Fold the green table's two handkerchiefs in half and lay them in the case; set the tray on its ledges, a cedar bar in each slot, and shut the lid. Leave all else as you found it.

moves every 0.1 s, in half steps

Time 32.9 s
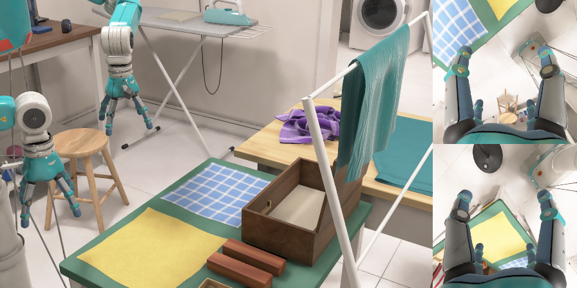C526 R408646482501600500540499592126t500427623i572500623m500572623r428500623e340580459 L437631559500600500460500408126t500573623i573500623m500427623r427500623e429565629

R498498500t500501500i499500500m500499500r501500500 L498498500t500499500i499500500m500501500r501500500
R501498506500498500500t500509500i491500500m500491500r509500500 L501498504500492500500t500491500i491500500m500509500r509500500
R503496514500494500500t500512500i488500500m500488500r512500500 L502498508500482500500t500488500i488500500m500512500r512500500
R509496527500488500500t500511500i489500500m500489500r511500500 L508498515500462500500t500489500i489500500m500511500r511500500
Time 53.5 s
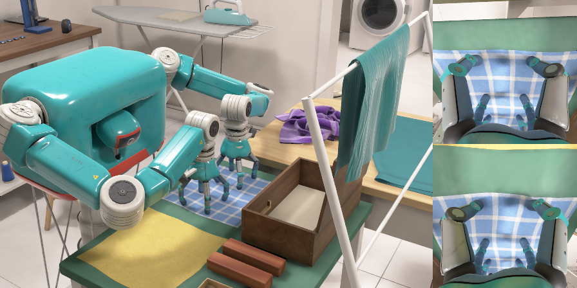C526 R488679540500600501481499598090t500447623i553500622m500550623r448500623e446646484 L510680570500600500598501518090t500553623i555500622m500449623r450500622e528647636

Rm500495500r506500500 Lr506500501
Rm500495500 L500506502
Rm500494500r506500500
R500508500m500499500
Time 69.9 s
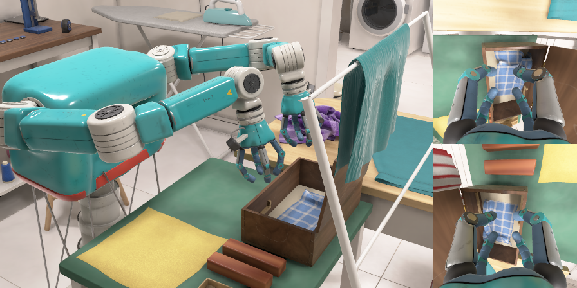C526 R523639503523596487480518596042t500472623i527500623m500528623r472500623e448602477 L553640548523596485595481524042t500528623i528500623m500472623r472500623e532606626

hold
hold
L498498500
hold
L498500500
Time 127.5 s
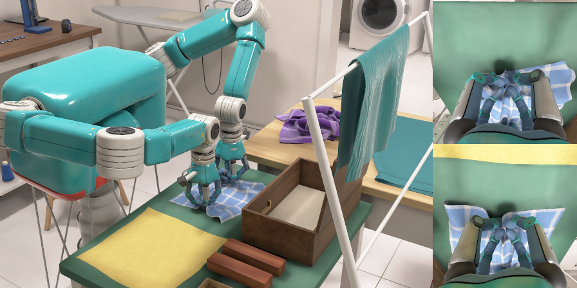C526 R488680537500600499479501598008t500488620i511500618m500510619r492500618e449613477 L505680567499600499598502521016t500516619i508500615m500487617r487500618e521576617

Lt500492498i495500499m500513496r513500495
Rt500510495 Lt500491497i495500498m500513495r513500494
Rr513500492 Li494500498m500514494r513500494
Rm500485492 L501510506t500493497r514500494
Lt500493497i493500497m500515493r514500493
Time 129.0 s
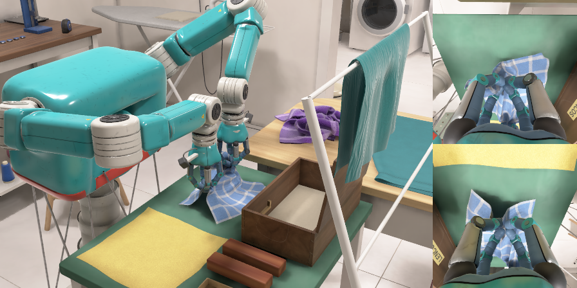C526 R490665536501600499478501598008t500488620i508500619m500509619r492500619e448606477 L507665567500600498598501521004t500508618i507500618m500489620r495500618e519570624

R505466497i485500491 L505464497
R500492500 Lt500502504r490500505
Lt500497501
Lt500495500i502500501
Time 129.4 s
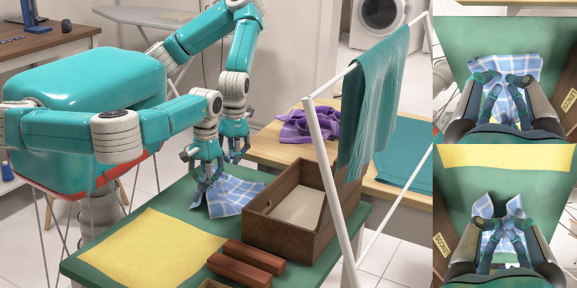C526 R490663535501600498478502598007t500488620i508500619m500509619r492500619e448603477 L508663566500600498598501521011t500509623i516500623m500484623r485500623e518568626

Lt500495500
Rr515500491 Lt500495500
Lt500496498i493500498m500507498r508500497
Lt500490493i484500492m500517492r517500491
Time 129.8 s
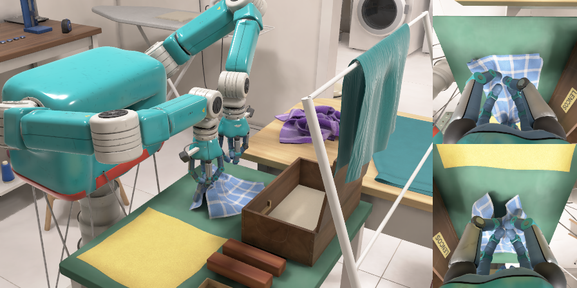C526 R490663535501600498478502598008t500488620i508500619m500509619r492500619e448603477 L508663566500600498598501521003t500503622i514500622m500487622r488500622e518568626

Lt500499500i496500500m500504500r505500500
Li499500502m500501502r501500502
Lm500500502r501500502
Li497500501m500503501r505500500
R498498500 L496498501500498500500t500513500i504500500m500494500r495500499
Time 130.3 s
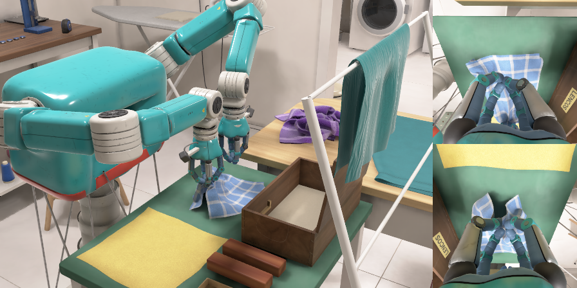C526 R490663535501600498478502598008t500488620i508500619m500509619r492500619e448603477 L508663566500600498598501521000t500504623i511500624m500491623r490500624e518568626

R498502499502498500500 L492500502500496500500t500517499i513500499m500485500r486500499
R496506499502494500500 L484504502500490500500t500526500i521500499m500477500r478500499
R493512498504492499500 L478508501502484500500t500529500i527500500m500473500r473500500
R491520498506490499500 L471514501502482500500t500525500i524500500m500476500r476500500
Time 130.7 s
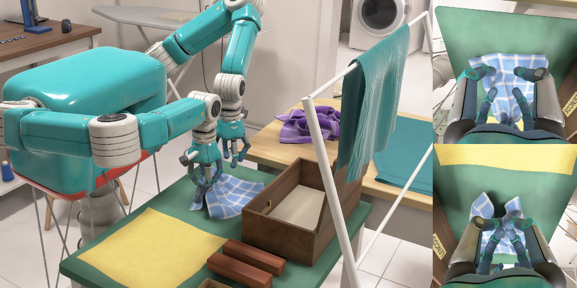C526 R489665535501600501474499597008t500488620i508500619m500509619r492500619e447605475 L504665567500600499595500530052t500534623i533500623m500468623r468500623e517568624

R491526496504488499500 L469520499502482500500t500516500
R491526498504490499500t500512494 L473526500502484500500m500491500r491500500
R492526500502490500500 L480526501500488500500i504500500
R494520499500492500500i485500490m500484490 L485522499500492500500
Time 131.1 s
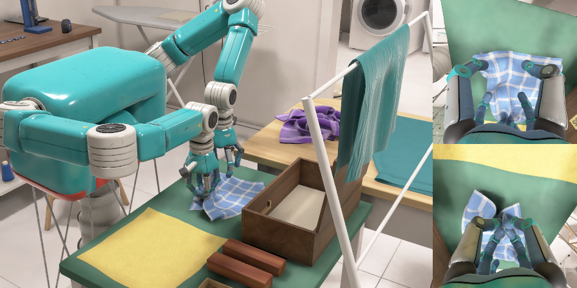C526 R488671534502600503466498594007t500488621i508500620m500509619r492500619e446609473 L499670566500600500592500540075t500544623i544500623m500456623r456500623e516568618

R496514501t500512493m500483490r516500491 L490516500500496500500
R496508501500498500500 L494510499
hold
Ri484500490r516500490
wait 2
Rt500513493
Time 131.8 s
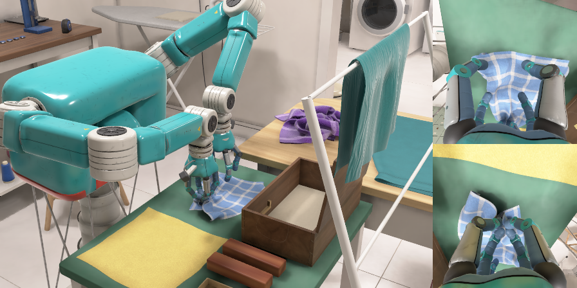C526 R487673534501600503465498594007t500488621i508500620m500509620r492500619e446611473 L498673566500600500591500541075t500544623i545500623m500456623r456500623e516569615

hold
Ri484500489
Rm500482489r517500490
L498500500500500502500
L499506502501500506500
L500512502504500509500
L500518502505502513500
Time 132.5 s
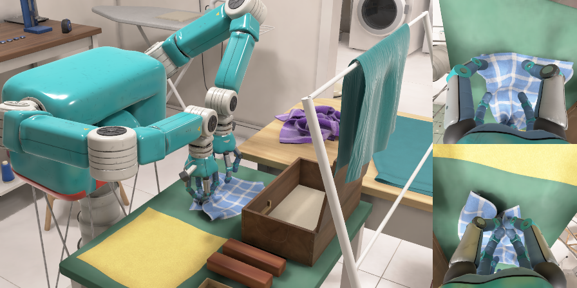C526 R487673534501600503465498594007t500488621i508500620m500509620r492500620e446611473 L498674566497600501591502541075t500544623i545500623m500456623r455500623e518571615

L500518500505502513500
L500514500505500511500
L498508500502500508500
L499506502
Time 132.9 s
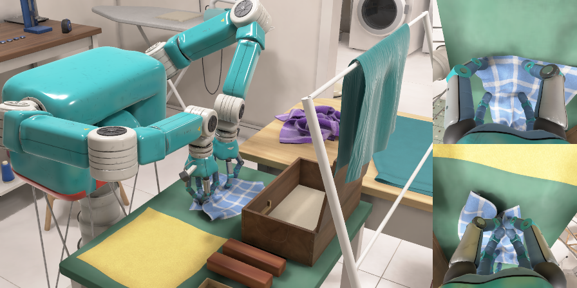C526 R487673534501600503465498594007t500488621i508500620m500509620r492500620e446611473 L498678566488599505591510540075t500544623i545500623m500456623r455500623e521577615

hold
L498500500
hold
hold
hold
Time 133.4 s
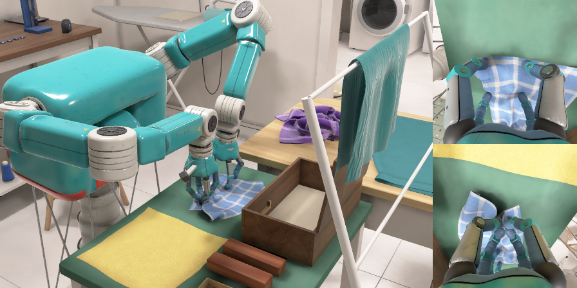C526 R487673534501600503465498594007t500488621i508500620m500509620r492500620e446611473 L498678566487599504591510540075t500544623i545500623m500456623r456500623e521577615

L502500500502502500500
L505500497502506500500
L511502493500508502500
L517502492500510502500r497500500
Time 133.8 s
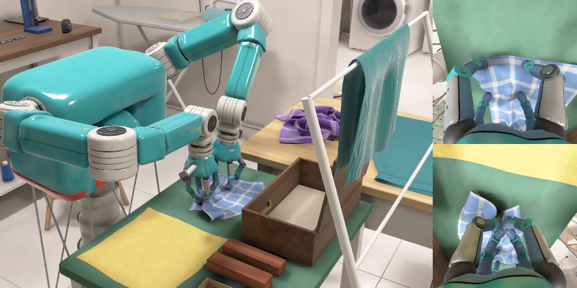C526 R487673534501600503465498594007t500488621i508500620m500509620r492500620e446611473 L499679566487599505592510537075t500544623i545500623m500456623r459500623e522578615

L522502488500512500500
L523504486500514500500r494500501
L523504486500514500500t500502500r493500501
L523504486502514500500r492500501
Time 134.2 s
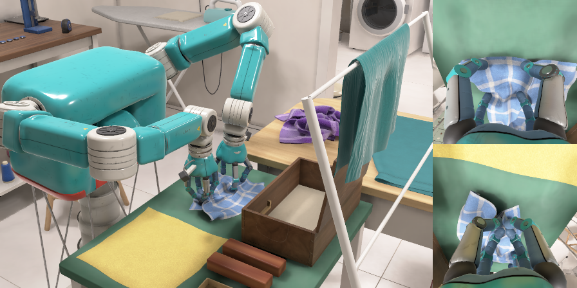C526 R487673534501600503465498594007t500488621i508500620m500509620r492500620e446611473 L504679563488599507596510528074t500543623i545500623m500456623r460500622e523581615

L525504486502514500500t500503500r491500501
L523504486500512500500t500503500r489500501
L518504489500508500500t500503500r488500501
L513504493502506501500r487500501
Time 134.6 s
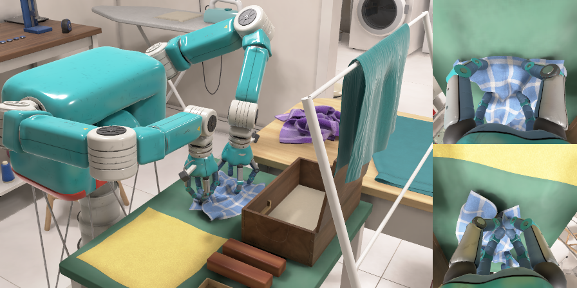C526 R487673535501600503465498594007t500488621i508500620m500509620r492500620e446611473 L508679561489599508598509519075t500544623i545500623m500455623r461500622e523583613

Lt500503501r486500501
L506506499t500503501r485500501
L504506499500500500500r484500501
Lr483500501
Lr482500501
R502496500500502500500 L505504497503500503500r482500501
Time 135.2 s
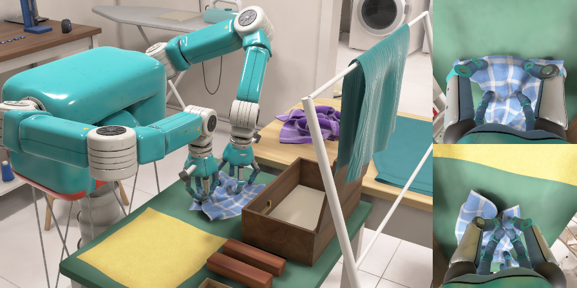C526 R487673535501600503465498594007t500488621i508500620m500509620r492500620e446611473 L509679560489599508598510518075t500544623i545500623m500455623r459500623e524583613

R503494497500504500500 L507504496506500509500r481500501
R507490496500506500500 L511502493512500516500t500503500r481500500
R509488494502508500500 L514500490515500521500r481500500
R515488492502510500500 L519500487515498521500r481500500
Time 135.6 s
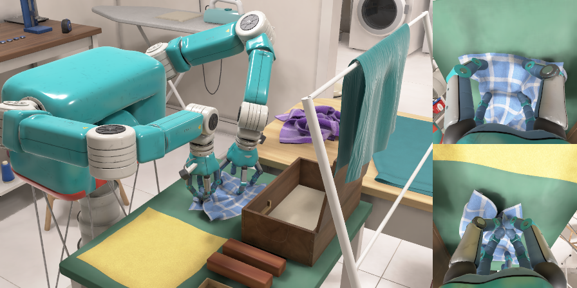C526 R488672534502600503468498595007t500488621i508500620m500509620r492500620e446610473 L510678560481597514597517518076t500545623i545500623m500455623r458500623e525587612

R518490489500510500500 L523502486512498516500r480500499
R522492488500508500500 L525504486507500511500r481500499
R525494486500506500500 L527504483
R525494486500504500500 L527506483t500502500
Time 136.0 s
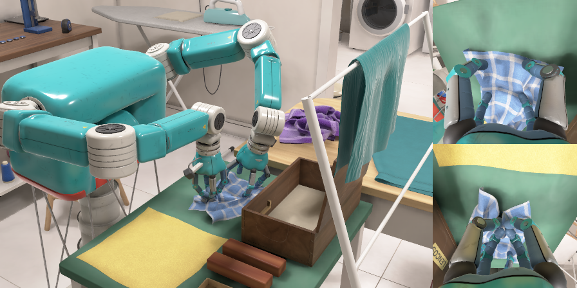C526 R493670531502600503475497597007t500488621i508500620m500509620r492500620e446610473 L515677556471594519595526519076t500545623i545500623m500455623r453500623e526592609

R523494486500504500500 L527506485
R518494489500504500500 L522506488r485500499
R513496493500504500500 L517506492502498501500t500501500
L509506496t500497500i495500500m500506500r500500501
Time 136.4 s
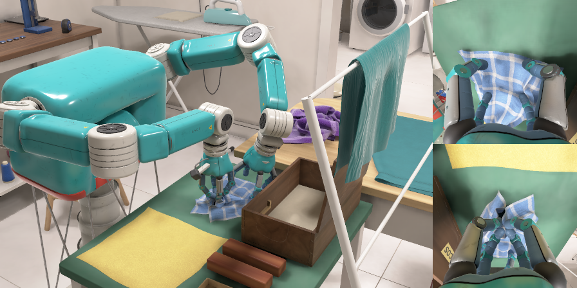C526 R497669529502600504478497598007t500488621i508500620m500509620r492500620e447610474 L518677554470593520595526519077t500546623i545500623m500455623r452500623e526594607

Lt500491499i487500498m500513498r512500499
Lt500486498i480500496m500520496r520500497
Lt500490499i486500498m500513498r516500498
Lt500493499
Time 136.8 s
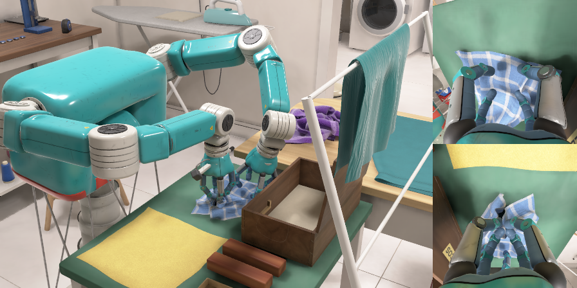C526 R497669529502600504478497598007t500488621i508500620m500509620r492500620e447610474 L520678553470593520594526520053t500536622i531500621m500469621r464500622e526595607

L496498501502500500500t500495500i497500501m500503501r505500500
L498498500
hold
Lt500498501r500500501
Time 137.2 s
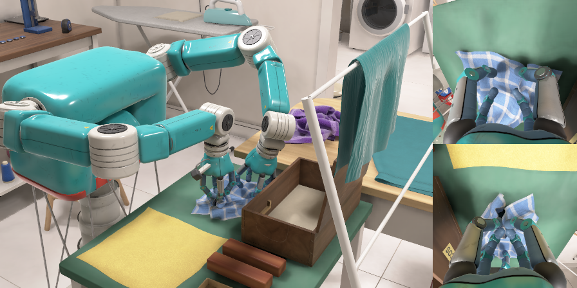C526 R497669529502600504478497598007t500488621i508500620m500509620r492500620e447610474 L519678554470593521594526520043t500530622i526500621m500474622r471500621e525595606

Lt500499501i501500501m500499501r499500501
L498494500
R498500500 L497490503i500500501
R498502500498500500500 L495486503497500497500
R498506500 L493484506494498491500
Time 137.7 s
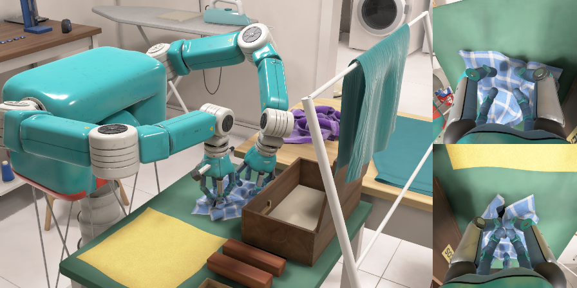C526 R497670529502600503478498598007t500488621i508500620m500509620r492500620e447610474 L519676554472594519595525520042t500529623i527500623m500473622r471500622e525594607

R498508500 L491490506489496482500t500506501i508500501m500492501r495500501
R498510500 L489494507486496475500t500514501i517500501m500484501r486500501
R498506500 L491498506489498480500t500515500i517500500m500483500r485500500
Li512500500m500488500r489500500
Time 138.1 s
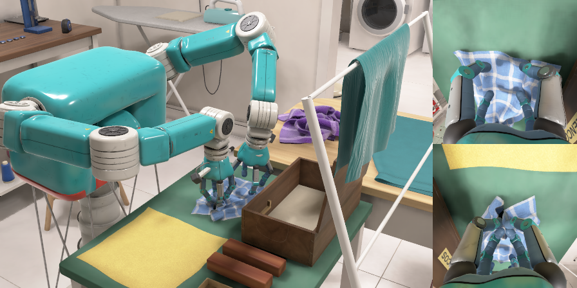C526 R497672529502600503478498598007t500488621i508500620m500509620r492500620e447611474 L517675555485598511597513520069t500542623i541500623m500459623r459500623e524587611

hold
Lt500502500i503500500m500497500r497500500
R498498500 L496498501497502497500
R498500500 L494498501494504491500r499500500
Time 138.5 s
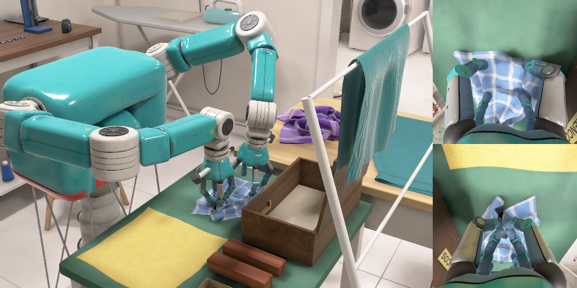C526 R497672528502600503478498598007t500488621i508500620m500509620r492500620e447611474 L517676555487599510597511519076t500545623i545500623m500455623r455500623e524586611

R498504499 L493498504490504486500
R498506499 L491500504486506485500
R500506498 L491500504486506487500
R500504498 L493498504491504490500
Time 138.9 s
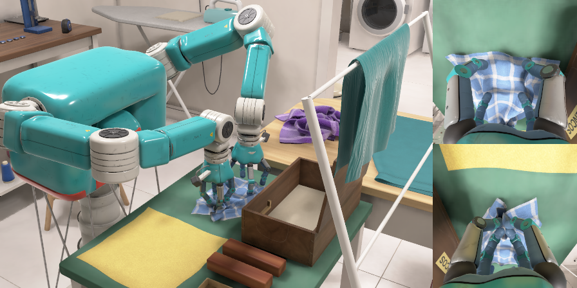C526 R497674528502600503478498598007t500488621i508500620m500509620r492500620e447612474 L516676555497600501599503515077t500545623i545500623m500455623r455500623e523582614

L494498501496502493500
R498498500
hold
L500496500
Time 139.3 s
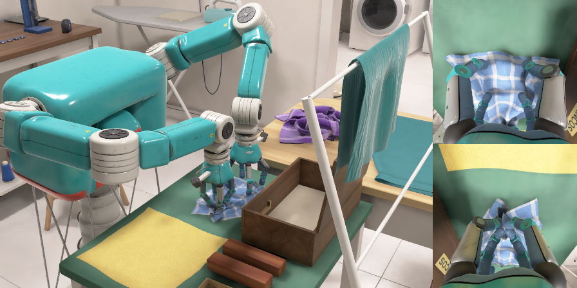C526 R497674528502600503478498598007t500488621i508500620m500509620r492500620e447612473 L516676555499600500599501515077t500545623i545500623m500455623r455500623e523581613

hold
L498504500
L498512500498500500500
L498516500
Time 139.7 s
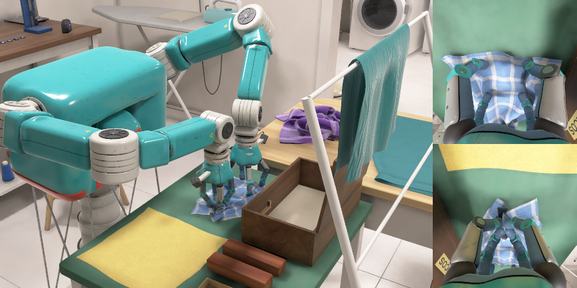C526 R497674528502600503478498598007t500488621i508500620m500509620r492500620e447612474 L516678555499600500599501515077t500545623i545500623m500455623r455500623e523582613

L499518502
L500518502
L499518502
hold
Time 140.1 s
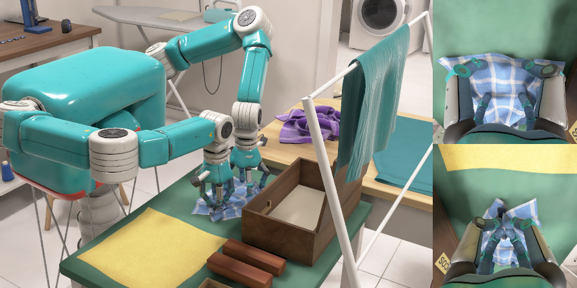C526 R497674528502600503478498598007t500488621i508500620m500509620r492500620e447612474 L516680555499600499599501515077t500545623i545500623m500455623r455500623e523583613

L500514502
L500510502
hold
hold
L500508502
Lm500500501r499500501
Lt500501500
Li501500501
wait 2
Lt500496500i496500500m500504500r504500500
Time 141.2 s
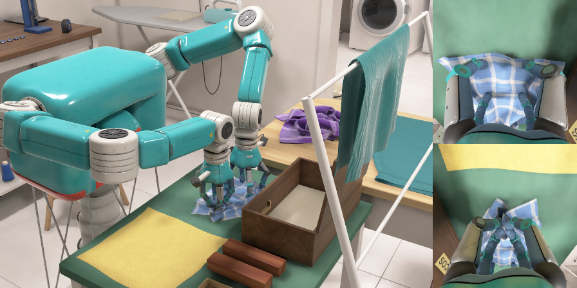C526 R497674528502600503478498598007t500488621i508500620m500509620r492500620e447612474 L516680555499600499599501515077t500545623i545500623m500455623r455500623e523583613

L499510502t500495500i495500500m500505500r505500500
Lt500495500
Lt500495500
Lt500495500
Lt500495500
Lt500495500i499500500m500501500r501500500
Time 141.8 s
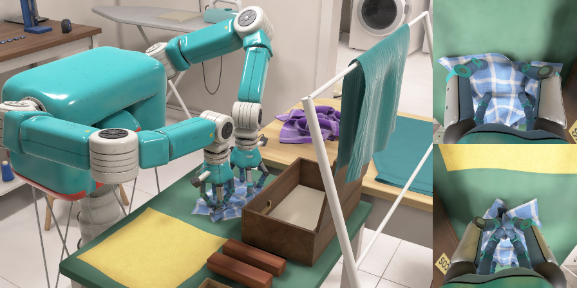C526 R497674528502600503478498598007t500488621i508500620m500509620r492500620e447612474 L516680555499600499599501515069t500537623i545500623m500455623r455500623e523583613

Lt500495500
Lt500495500
Lt500499500i498500500m500502500r502500500
L499510502500500502500t500489497i483500498m500517498r516500498
Lt500479493i469500492m500531492r531500492
Lt500472489i461500486m500539486r539500486
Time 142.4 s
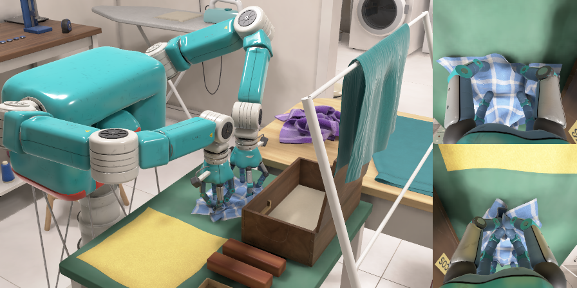C526 R497674528502600503478498598007t500488621i508500620m500509620r492500620e447612474 L516680555499600499599501515048t500529621i537500622m500467622r464500622e523583613

L498508500t500477490i465500486m500531486r534500486
Ri483500489r517500489 L498504500t500483494i479500491m500520491r522500490
L499502502t500489498i489500498m500511497r513500496
L500506502
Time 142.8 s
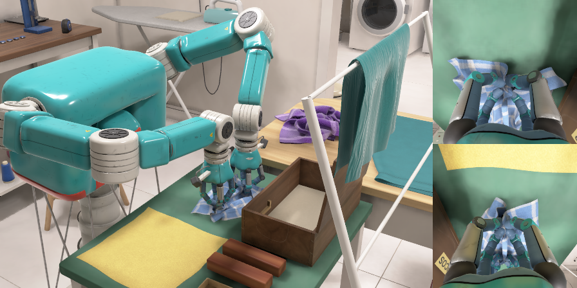C526 R497674528502600503478498598007t500488622i508500620m500509620r492500620e447612474 L516681555499600499599502515007t500510616i509500613m500490614r489500615e524584612

L500510502t500488495i489500496m500513495r514500493
Rt500514492 Lt500487493i487500494m500514493r515500491
Lt500486493m500515493r516500491
Li486500493
Lt500485492m500516492r517500490
Li485500492m500516491
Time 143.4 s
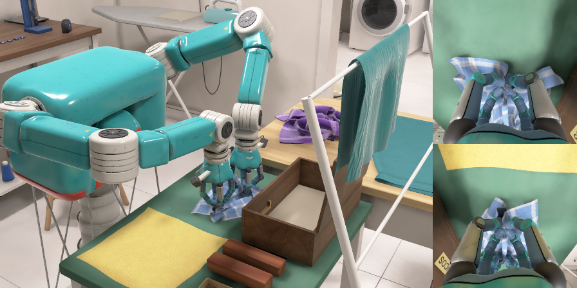C526 R497674528502600503478498598007t500488622i508500620m500509620r492500620e447612474 L516680555499600499599501515006t500510619i509500615m500490616r490500617e524584612

Rt500516490i480500485m500478485r521500486 Lt500484491m500517491r518500489
R501494498t500520487i475500481m500474481r525500481 L500508502i484500491m500517490r518500488
R501488498t500520486i475500479m500473479r526500480 L502498501500500500500t500484490
R503476497498500499500 L504484501500500498500t500483489i483500490m500518489r519500487
